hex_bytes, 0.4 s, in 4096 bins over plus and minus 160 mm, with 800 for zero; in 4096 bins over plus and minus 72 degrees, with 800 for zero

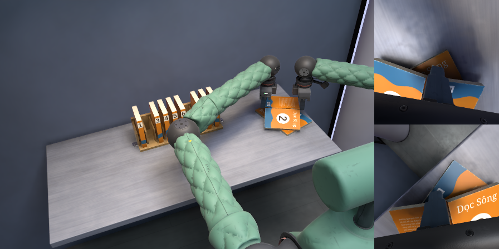R 435 1016 1237, 6 100 -1, -18 0 -98, 0. L 268 1016 1265, -6 100 1, 17 0 99, 0. Base. Camera 1067, -5 66 75, 100 8 0

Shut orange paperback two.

82B8095B6800800800FFF8258075BB800800800FFF800800800
